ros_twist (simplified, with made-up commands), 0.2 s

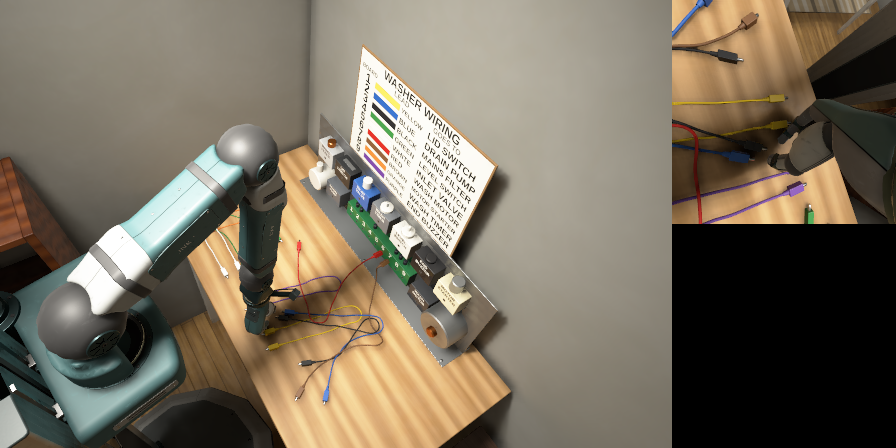R 381 18 23, 50 19 -85, -80 -27 -53, 11, tips 15 29 124, 15 65 125, 6 44 72. Base. Camera 110 -425 1134, 44 40 -80, 73 -68 7

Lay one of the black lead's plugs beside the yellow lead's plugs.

twist: {linear: {x: 0.001, y: 0.002, z: 0.080}, angular: {x: 0.00, y: 0.00, z: 0.00}}
gripper: {position: 0.016}
thumb: {thumb_x: 0.000, thumb_y: -0.008, thumb_z: 0.000}
index: {index_x: -0.002, index_y: 0.009, index_z: 0.002}
middle: {middle_x: 0.000, middle_y: -0.001, middle_z: 0.006}
cmd_vel: {linear: {x: 0.000, y: 0.000}, angular: {z: 0.00}}
